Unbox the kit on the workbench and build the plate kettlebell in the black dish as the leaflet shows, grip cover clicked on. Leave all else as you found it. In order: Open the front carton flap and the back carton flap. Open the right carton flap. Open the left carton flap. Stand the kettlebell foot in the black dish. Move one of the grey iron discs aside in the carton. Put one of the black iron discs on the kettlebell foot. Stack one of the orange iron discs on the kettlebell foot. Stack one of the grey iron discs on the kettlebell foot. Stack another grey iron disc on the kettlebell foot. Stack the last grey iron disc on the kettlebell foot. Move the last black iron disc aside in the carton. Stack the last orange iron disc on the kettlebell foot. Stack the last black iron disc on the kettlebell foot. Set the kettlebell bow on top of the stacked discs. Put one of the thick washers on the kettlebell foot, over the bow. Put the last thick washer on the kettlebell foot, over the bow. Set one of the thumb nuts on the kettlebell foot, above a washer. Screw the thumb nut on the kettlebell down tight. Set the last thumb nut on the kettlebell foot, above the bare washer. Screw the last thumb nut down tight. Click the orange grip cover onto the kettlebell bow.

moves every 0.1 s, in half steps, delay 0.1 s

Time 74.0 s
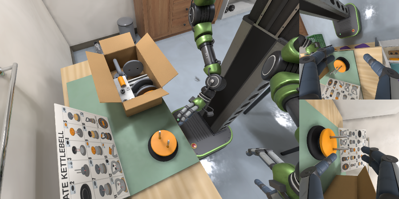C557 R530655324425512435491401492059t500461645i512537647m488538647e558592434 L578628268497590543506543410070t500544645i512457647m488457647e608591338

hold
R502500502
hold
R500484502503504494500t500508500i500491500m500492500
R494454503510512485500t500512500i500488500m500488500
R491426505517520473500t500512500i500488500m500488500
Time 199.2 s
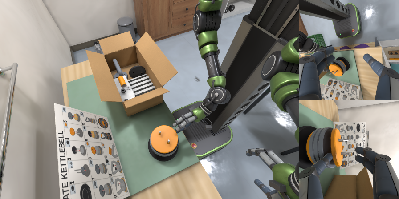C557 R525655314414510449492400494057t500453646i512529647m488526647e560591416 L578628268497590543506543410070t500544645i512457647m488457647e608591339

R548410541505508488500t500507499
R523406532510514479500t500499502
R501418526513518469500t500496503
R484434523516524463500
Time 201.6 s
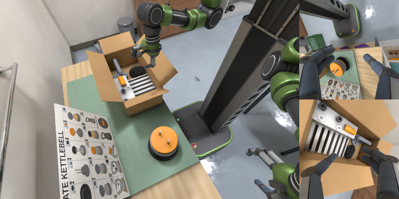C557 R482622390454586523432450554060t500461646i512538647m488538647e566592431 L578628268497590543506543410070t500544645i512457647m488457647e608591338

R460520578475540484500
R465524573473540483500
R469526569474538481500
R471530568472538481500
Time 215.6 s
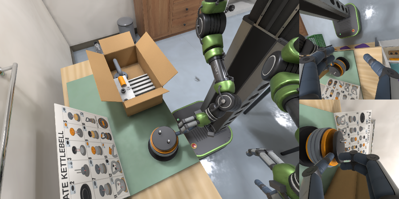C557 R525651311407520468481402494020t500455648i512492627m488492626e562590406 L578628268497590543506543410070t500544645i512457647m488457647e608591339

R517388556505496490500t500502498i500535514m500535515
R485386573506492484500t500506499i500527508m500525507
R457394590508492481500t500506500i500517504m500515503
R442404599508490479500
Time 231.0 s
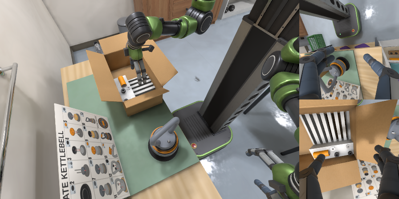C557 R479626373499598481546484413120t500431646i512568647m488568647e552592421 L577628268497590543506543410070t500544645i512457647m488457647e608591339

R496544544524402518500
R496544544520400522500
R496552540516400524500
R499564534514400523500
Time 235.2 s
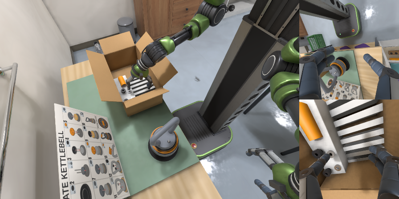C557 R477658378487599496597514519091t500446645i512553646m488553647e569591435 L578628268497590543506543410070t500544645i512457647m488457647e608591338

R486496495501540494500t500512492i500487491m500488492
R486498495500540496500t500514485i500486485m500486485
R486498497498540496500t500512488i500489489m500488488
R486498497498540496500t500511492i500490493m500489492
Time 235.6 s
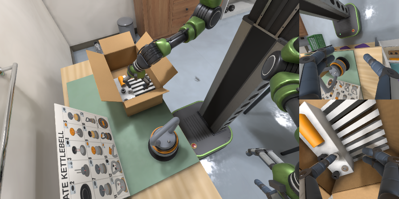C557 R475657377491600499600509497057t500462637i512535637m488536638e564592431 L578628268497590543506543410070t500544645i512457647m488457647e608591338

R486498497498540498500t500502500i500499500m500499500
R486500497498540498500t500507497i500495498m500495498
R486500497498540498500t500504499i500496499m500496499
R486500497498540496500t500507497i500495498m500494498
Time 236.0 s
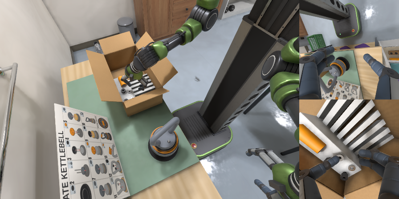C557 R472657376492600500596507474040t500471631i512528631m488528632e559592427 L578628268497590543506543410070t500544645i512457647m488457647e608591338

R486498497500540496500t500512494i500491497m500491497
R486498495498540496500t500502500i500499500m500499500
R486498495498540496500t500497502i500501501m500501501
R486500497498540496500
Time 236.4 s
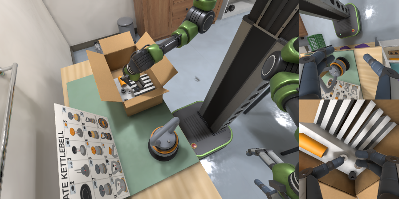C557 R470657375495600500588505453022t500481626i512520629m488520629e554592422 L578628268497590543506543410070t500544645i512457647m488457647e608591338

R486500497500540498500i500501501
R486500497500540498500
R486500497498540496500
R486498497498540496500
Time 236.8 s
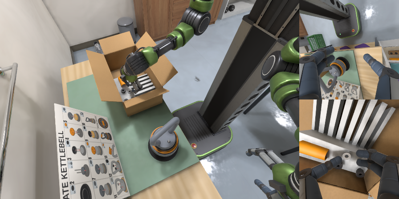C557 R467657374496600501575503434030t500476629i512523630m488523630e548591418 L578628268497590543506543410070t500544645i512457647m488457647e608591339

R486498497498540496500
R486498497498538498500
R486498497498536498500
R492500499500526498500
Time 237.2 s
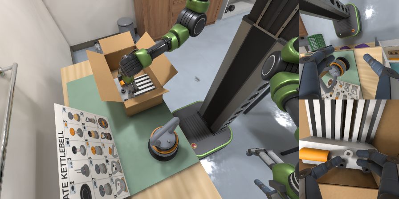C557 R465657373498600500558501419030t500476629i512523630m488523630e542589413 L578628268497590543506543410070t500544645i512457647m488457647e608591339

hold
hold
hold
hold
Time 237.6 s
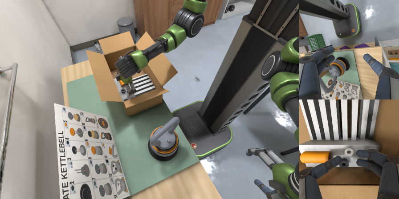C557 R464658373499600500549501413030t500476629i512523630m488523630e539589411 L578628268497590543506543410070t500544645i512457647m488457647e608591339

R500508502498500500500
R500520504
R500528504
R502530504
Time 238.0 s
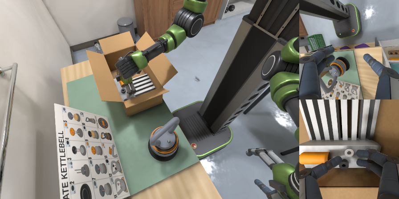C557 R463659373500600500549500413030t500476629i512523630m488523630e539588411 L578628268497590543506543410070t500544645i512457647m488457647e608591339

R502526502
R502520502
hold
hold
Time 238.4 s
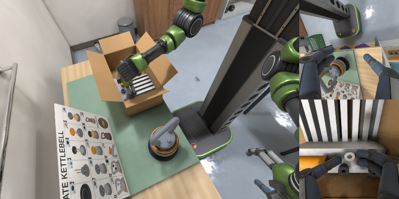C557 R463664374500600500549500413030t500476629i512523630m488523630e539588411 L578628268497590543506543410070t500544645i512457647m488457647e608591339

hold
hold
R502502502
R502504502
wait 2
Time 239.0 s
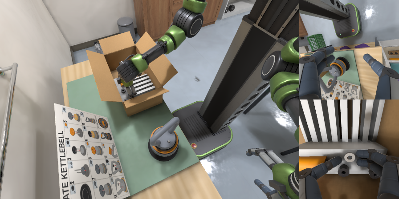C557 R463664374500600500549500413030t500476629i512523630m488523630e538588410 L578628268497590543506543410070t500544645i512457647m488457647e608591339

R502502500500500498500t500500501
hold
hold
hold
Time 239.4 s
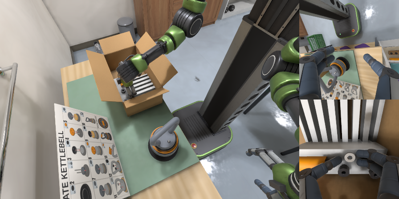C557 R463664374500600500549500413030t500476629i512523630m488523630e538588410 L578628268497590543506543410070t500544645i512457647m488457647e608591339

Rt500504500i500495500m500495500
hold
R502500500t500504500i500495500
Rt500504500i500495500m500495500
Rt500504500i500495500
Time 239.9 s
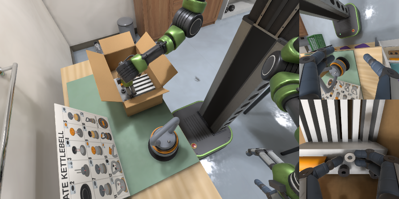C557 R463664374500600500549500413022t500480629i512518630m488519630e538588410 L578628268497590543506543410070t500544645i512457647m488457647e608591339

R502500502t500504500i500495500m500495500
Rt500504501i500495500m500495500
Rt500500501i500499499m500501500
Rt500501499i500498499m500499499
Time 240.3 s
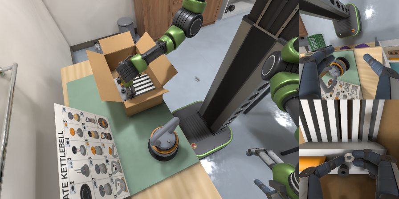C557 R463664374500600500549500413014t500483629i512514631m488515631e538588410 L578628268497590543506543410070t500544645i512457647m488457647e608591339

Rt500502498i500497498m500498498
Rt500503498
Rm500497499
hold
hold
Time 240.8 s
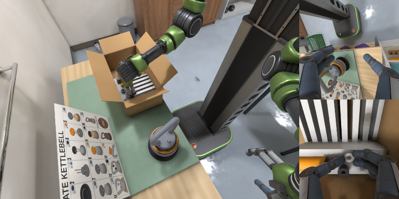C557 R463664374500600500549500413014t500484628i512514631m488515630e538588410 L578628268497590543506543410070t500544645i512457647m488457647e608591339

R502486502
R504468502
R508438501
R514412499500498500500t500503499i500497499
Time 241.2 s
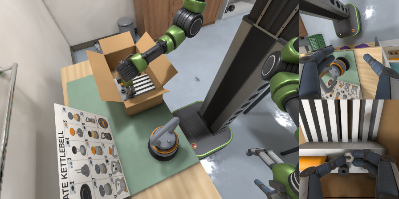C557 R464663374500600500549500413012t500484628i512513630m488514630e538588411 L578628268497590543506543410070t500544645i512457647m488457647e608591339

R523394490500490500500
R530392479500480500500
R538406465500468500500m500498499
R539422454500460500500
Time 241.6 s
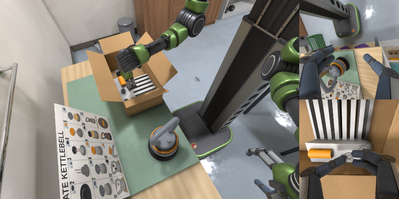C557 R466647372500600500553500415012t500484628i512513631m488514630e542589413 L578628268497590543506543410070t500544645i512457647m488457647e608591339

R541438450500454500500
R539446448500452500500
R539450448500450500500
R539452446500450500500
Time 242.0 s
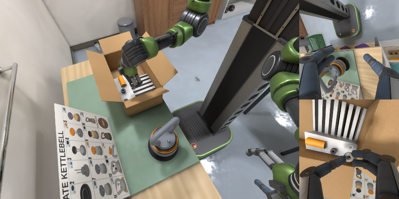C557 R473636364500600500571500430012t500484628i512513631m488514630e546590413 L578628268497590543506543410070t500544645i512457647m488457647e608591339

R542454444500450500500
R544456442500452500500
R546460436500452500500
R547464430502452500500
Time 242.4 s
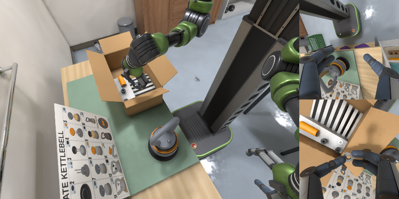C557 R479628355500600500588500453012t500484628i512513631m488514630e548590412 L578628268497590543506543410070t500544645i512457647m488457647e608591339

R552470421504452500500
R557474411506452501500
R564480400506452501500
R569486392508452501500
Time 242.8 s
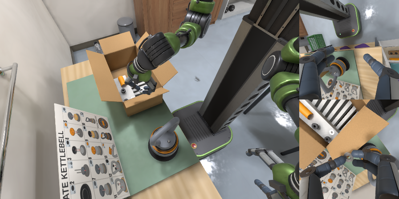C557 R487623342499600502598502478012t500484628i512513631m488514630e548590409 L578628268497590543506543410070t500544645i512457647m488457647e608591339

R573490389508452503500
R573492387510452503500
R574494385508452503500t500504498
R574494385510452501500
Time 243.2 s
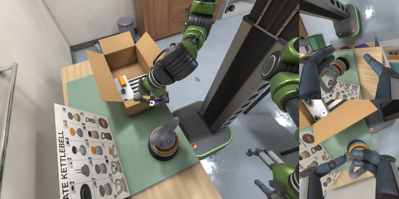C557 R498621324496600507600503506012t500484628i512513631m488514630e548587399 L578628268497590543506543410070t500544645i512457647m488457647e608591339

R573504389508452501500
R572518397508452503500
R571542407508454503500
R568562418508456503500
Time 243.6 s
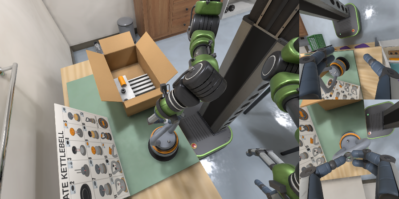C557 R510622305493599512594503533012t500485628i512513631m488514630e550583387 L578628268497590543506543410070t500544645i512457647m488457647e608591339

R554582441506464501500
R536594463504472500500
R515598487
R502596502
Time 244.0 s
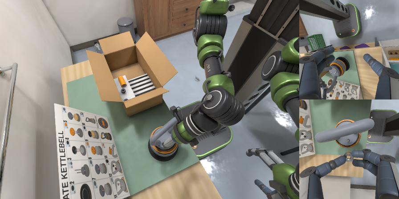C557 R519634294488598515585502553012t500485628i512513631m488514630e553580381 L578628268497590543506543410070t500544645i512457647m488457647e608591339

R495590512498498500500
R493580513
R495556512
hold
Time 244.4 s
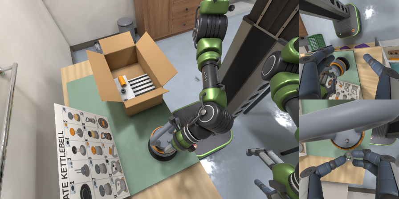C557 R519649294488598515583502555012t500485628i512513631m488514630e553579380 L578628268497590543506543410070t500544645i512457647m488457647e608591339

hold
hold
hold
R500498502
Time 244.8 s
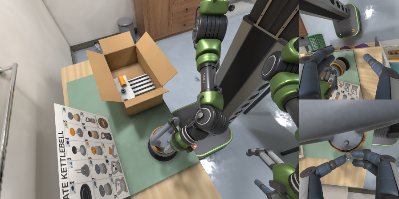C557 R519653295488598514583502555012t500485628i512513631m488514630e552579380 L578628268497590543506543410070t500544645i512457647m488457647e608591339

R493500509
R484500521t500504497m500499500
R477502530
R474504536
R479510530
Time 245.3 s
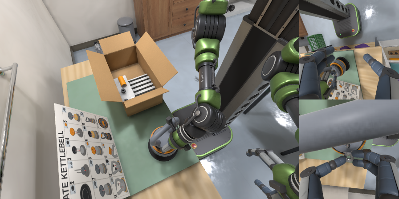C557 R517653297488598514583502555012t500485628i512514631m488514631e552580382 L578628268497590543506543410070t500544645i512457647m488457647e608591339

R486514519
R493516509
R500516504
R502516502
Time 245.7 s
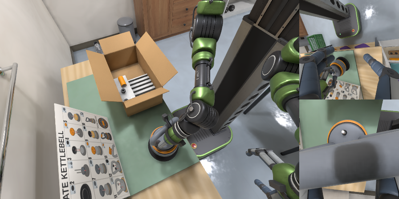C557 R514655300488598514583502555012t500485627i512514631m488514631e551582385 L578628268497590543506543410070t500544645i512457647m488457647e608591339

R502516502
R502514502
hold
hold
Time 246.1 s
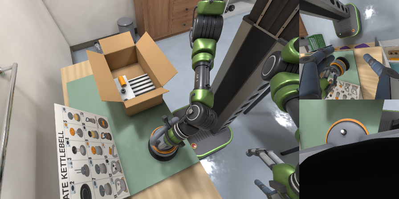C557 R514658300488598514583502555012t500485627i512514631m488514631e551581384 L578628268497590543506543410070t500544645i512457647m488457647e608591339

hold
hold
R504492498t500502499i500498499
R511484491t500501500i500499500m500499500
R522466478t500498500i500502500m500502500
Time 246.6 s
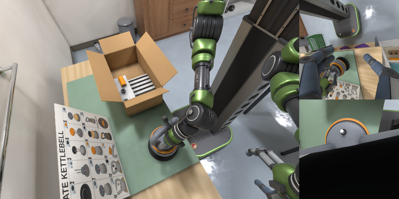C557 R514659300488598514583502555012t500485627i512514631m488514631e551581384 L578628268497590543506543410070t500544645i512457647m488457647e608591339

R534446465t500497500i500503500m500504500
R534414463t500490501i500510500m500510500
R529388469t500482504i500517500m500517500
R522368478t500477515i500523511m500523512
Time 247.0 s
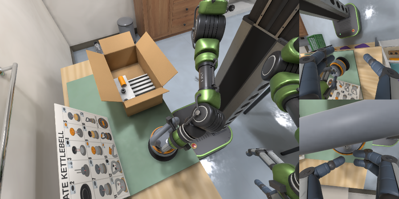C557 R518651295488598514583502555020t500481628i512518632m488518631e552580381 L578628268497590543506543410070t500544645i512457647m488457647e608591339

R511362489t500474516i500522514m500522515
R488374519498500498500t500476511i500523511m500523511
R461394550496500496500t500476504i500525505m500525505
R437424584495500493500t500481501i500517502m500517502
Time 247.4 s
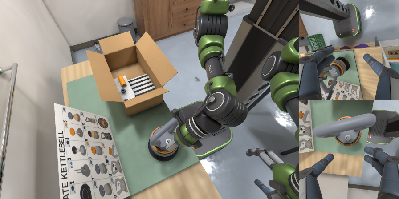C557 R520630293488598513583503555078t500451644i512546645m488546645e553580381 L578628268497590543506543410070t500544645i512457647m488457647e608591339

R427448607493502493500t500487500i500514500m500514500
R430472624493502493500t500494500
R437488632493502493500
R444498637493500493500i500502500m500502500
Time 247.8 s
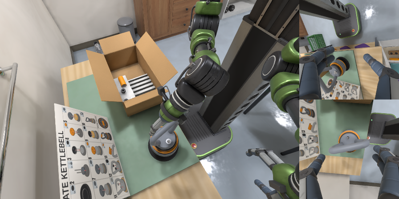C557 R509619307492599509584502555118t500431645i512566646m488566647e550585393 L578628268497590543506543410070t500544645i512457647m488457647e608591339

R448504638493500493500
R448506638493500493500
R448510638493502493500
R448516638490502495500
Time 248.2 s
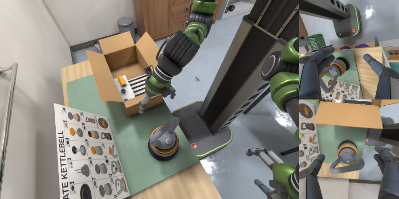C557 R500620329496600505584501555120t500431645i512568646m488568646e552590411 L578628268497590543506543410070t500544645i512457647m488457647e608591339

R451528634490502499500
R453548626489502507500
R459570615486504515500
R464592603484506523500
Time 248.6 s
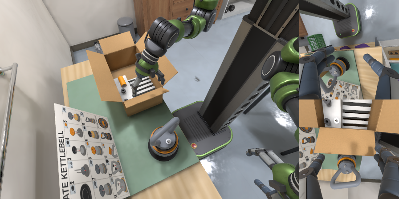C557 R492624351498600499584502554120t500431645i512568646m488568646e559592427 L578628268497590543506543410070t500544645i512457647m488457647e608591338

R469606591483506527500
R474614576486506525500
R480616556488504521500
R489612533
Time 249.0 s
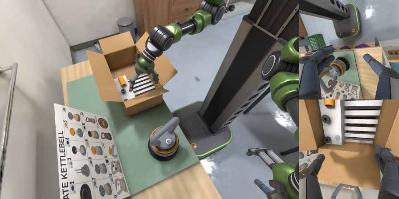C557 R485640366486598490585517550120t500431645i512568646m488568646e572590439 L578628268497590543506543410070t500544645i512457647m488457647e608591338

R497600514
R500568504500500504500
hold
R502512500
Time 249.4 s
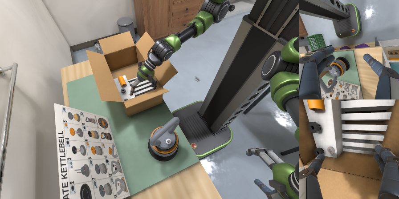C557 R484656370480597487584523549120t500431645i512568646m488568646e575590440 L578628268497590543506543410070t500544645i512457647m488457647e608591338

hold
hold
hold
R502520500
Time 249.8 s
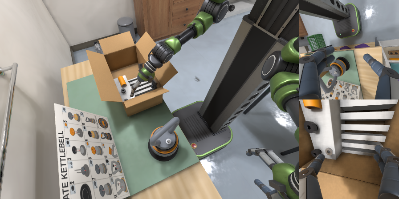C557 R484658370480597488584524549120t500431645i512568646m488568646e575590440 L578628268497590543506543410070t500544645i512457647m488457647e608591338

R502538498
R500546498
R500536500500502502500
R500520500
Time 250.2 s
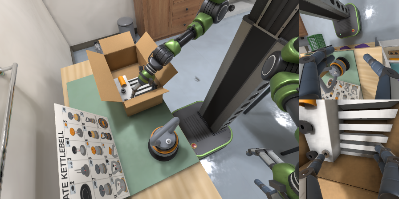C557 R484663370480597488584524549120t500431645i512568646m488568646e574590439 L578628268497590543506543410070t500544645i512457647m488457647e608591338

hold
R502506502
Rt500502501
R502504502
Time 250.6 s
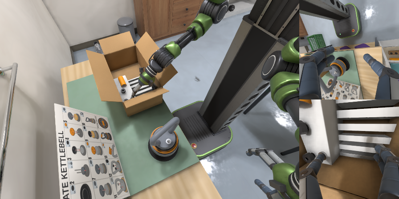C557 R484665370478597487584525548122t500429645i512568646m488568646e573590439 L578628268497590543506543410070t500544645i512457647m488457647e608591338

Rt500503501
Rt500504501
R497504510500504498500
R492504521500508498500
R489504531502514496500t500504501
